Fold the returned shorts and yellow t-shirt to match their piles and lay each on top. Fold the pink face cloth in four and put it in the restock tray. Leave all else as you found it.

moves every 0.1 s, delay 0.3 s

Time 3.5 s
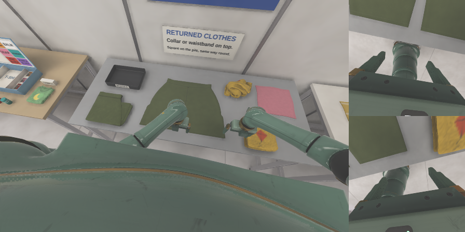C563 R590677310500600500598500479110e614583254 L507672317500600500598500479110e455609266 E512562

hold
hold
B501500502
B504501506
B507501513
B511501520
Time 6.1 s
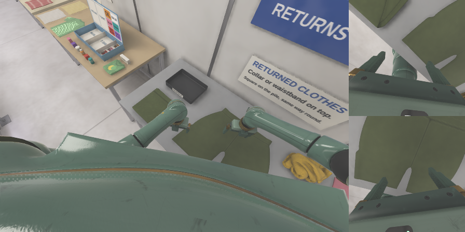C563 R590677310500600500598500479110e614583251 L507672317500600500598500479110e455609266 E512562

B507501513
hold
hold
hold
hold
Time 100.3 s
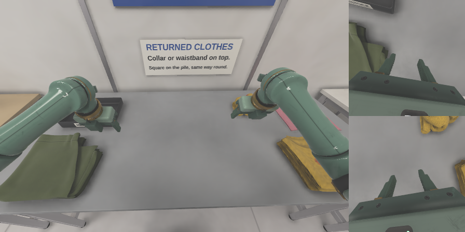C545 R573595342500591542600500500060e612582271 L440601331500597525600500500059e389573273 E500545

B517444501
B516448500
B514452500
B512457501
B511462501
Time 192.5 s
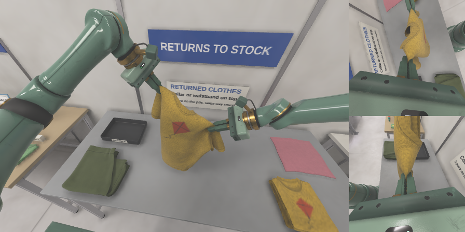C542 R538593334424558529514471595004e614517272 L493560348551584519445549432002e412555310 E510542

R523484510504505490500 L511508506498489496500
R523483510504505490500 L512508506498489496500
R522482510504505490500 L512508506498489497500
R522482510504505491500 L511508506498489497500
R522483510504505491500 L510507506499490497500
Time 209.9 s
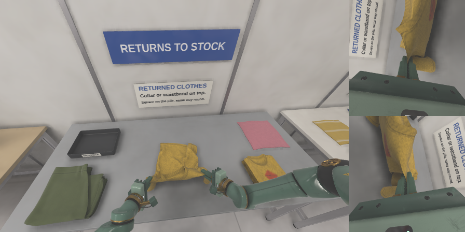C542 R540671326446548569497417555004e609583281 L474669318526549583503586449002e416615220 E496542

R501515484501501500500 L501515483501499500500e515501483
R501514484501501500500 L501515484e516501483
R501514484501502499500 L501515483501500500500
R501514484501502499500e493512493 L501515483
R501513484502501499500 L501515482
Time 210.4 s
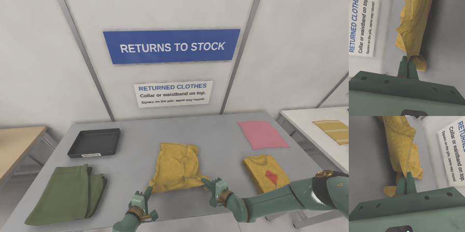C542 R541680317448548570497416554004e606591275 L474678308526548584503586450002e424616209 E496542

R501513484502501499500 L501515482
R501514484 L501515483
R501514484501502499500 L500515483501500500500
R501514484 L501514483
R501513483501501499500 L501514482501500500500
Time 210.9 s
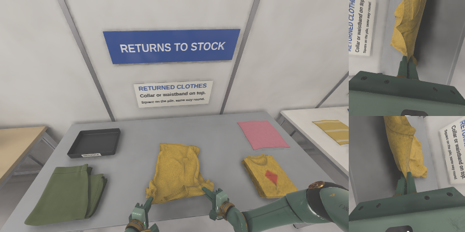C542 R541686310450547573497415553004e603596272 L475685300526547584503587450002e429615204 E496542

R501513483502501499500 L501515482
R502513484 L501515483
R501513484501502500500 L501514483501500500500
R501512485501502499500 L501513483
R500510487 L501511486
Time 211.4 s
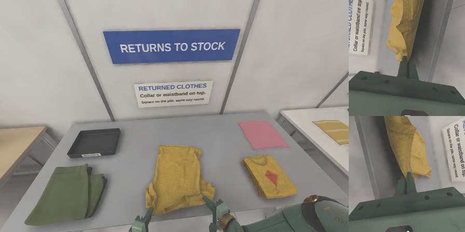C542 R542694301452546575496414551004e600602265 L475693291526546585503588452002e426615207 E496542

R501507491 L501508490
R501504495501500500500
hold
L500500500
hold
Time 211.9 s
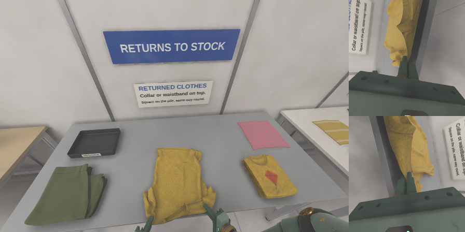C542 R542699295454546576497414550004e596607259 L476699284526545585503588453002e427616208 E496542

hold
E500509
E500530
E500551
E500558
E500543
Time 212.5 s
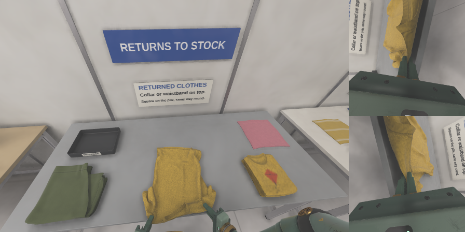C543 R542699295454545576497413550004e595607259 L476698284526545585503588453002e427616209 E496543

hold
hold
hold
hold
hold
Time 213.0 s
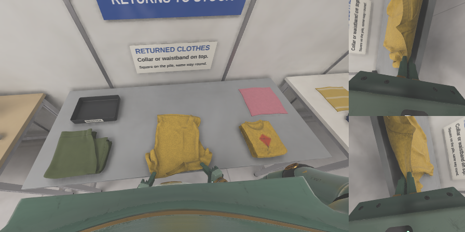C556 R542694298454545576497413550004e596602262 L476693287526545585503588453002e427611212 E496556

hold
R500498496500501500522 L500500498501500500524
R500498494 L501500496
R500498495 L501500496
R500499497500500500500 L500500497
R501499492e501499500 L499500494
R503498485 L499499488
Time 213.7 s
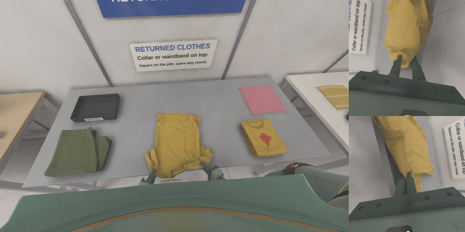C556 R543693296455546577497413550004e596602261 L476693286526544586502588453026e428611211 E496556

R504497480 L499498483
R505498479 L498498482
R505499481 L497497484
R505498485 L496497487
R505498490499500500500 L495497492499500500500
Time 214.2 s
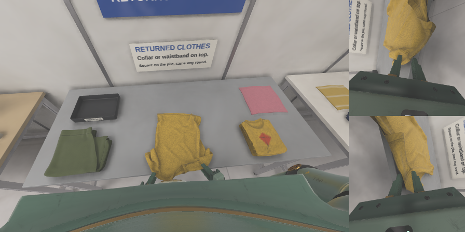C556 R543693291455546577497413550026e598602259 L476693282526545586502588453026e427610209 E496556

R506497496497501499500 L495497496497500500500
R506497499495501498500 L494497498495499500500
R506496500494501498500 L494496499494499500500
R507495500494502498500 L494494499493499500500e497493485
R507493500493502498500 L494493500493500500500e499492482
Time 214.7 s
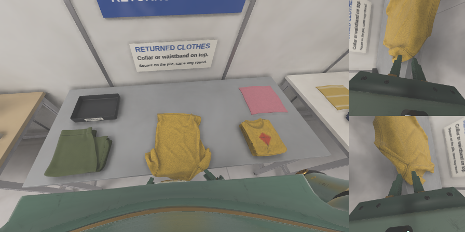C556 R546692284456547576497414552026e601601256 L473692276526546585502587452026e424608204 E496556

R507491501493502498500 L493492499492500500500e501492481
R507490501494502498500 L492490500493499500500e504491480
R507489501494502498500 L492487501493499500500e508491478
R508488501493501498500 L492486502494499500500
R509486502493501498500 L491484503494500500500
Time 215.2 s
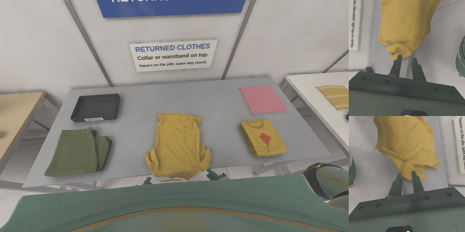C556 R550688284460559571496422562026e609594260 L470689275525558577503579439026e423603194 E496556

R509485503494502498500 L491484504494500500500
R509485504494502498500e513482509 L490485504493500500500
R510484505494502498500 L490484504492499500500
R510482506493502498500 L489483505492499500500
R510482506493502498500 L489482505492499500500
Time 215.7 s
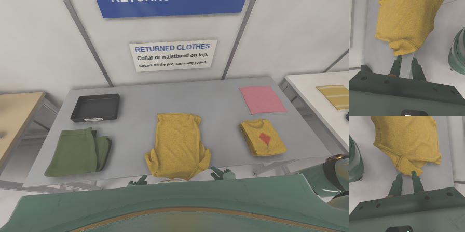C556 R554681285465568564495430571026e617586264 L465681277524567570504572431026e413600194 E496556

R510481507494502498500 L489481506493500500500
R509482507494501498500 L489482508494500500500
R508485507495501499500e512483498 L491485507495500500500
R506489506497501499500e509488495 L493488505496499500500
R504493502 L496493503
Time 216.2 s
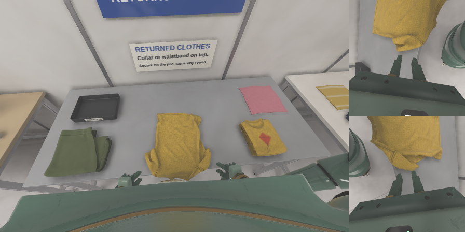C556 R559673288469576558495438578026e623577266 L460673279523575562505563422026e400596202 E496556

R501497500499500500500 L499498501499500500500
R500500500
R500500501500500500500
hold
hold
